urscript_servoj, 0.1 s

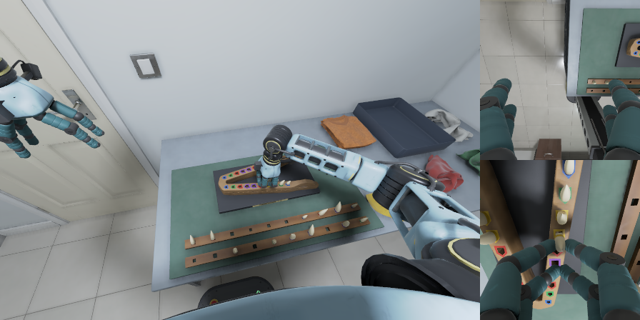R joints 45 43 -62 99 -119 86 48, 458 -181 119, 0 7 -100, -100 0 0, 7, tips 19 -11 130, 19 12 131, -19 5 130, -19 -6 130. L joints 107 60 -86 97 -79 108 -51, 469 301 430, 0 0 -100, 0 -100 0, 112, tips 19 66 131, 19 -66 131, -19 -66 131, -19 66 131. Torso joints 777. Base. Head -12 52. Camera 127 -15 710, 60 -13 -79, -21 -98 0
servoj([0.7838, 0.7522, -1.0844, 1.7223, -2.0814, 1.4985, 0.8349]) # right
rq_move(240) # right
set_thumb([0.019, -0.011, 0.130]) # right
set_index([0.019, 0.012, 0.131]) # right
set_middle([-0.019, 0.005, 0.130]) # right
set_ring([-0.019, -0.006, 0.130]) # right
servoj([1.8656, 1.0481, -1.4957, 1.6901, -1.3795, 1.8792, -0.8936]) # left
rq_move(0) # left
set_thumb([0.019, 0.066, 0.131]) # left
set_index([0.019, -0.066, 0.131]) # left
set_middle([-0.019, -0.066, 0.131]) # left
set_ring([-0.019, 0.066, 0.131]) # left
set_torso([0.777])
set_base([0.000, 0.000, 0.0000])
set_head([-0.2097, 0.9075])

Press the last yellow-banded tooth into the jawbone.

servoj([0.7905, 0.7370, -1.0717, 1.6733, -2.0324, 1.5069, 0.7968]) # right
rq_move(255) # right
set_thumb([0.019, -0.002, 0.127]) # right
set_index([0.019, -0.004, 0.124]) # right
set_middle([-0.019, -0.009, 0.123]) # right
set_ring([-0.019, 0.008, 0.123]) # right
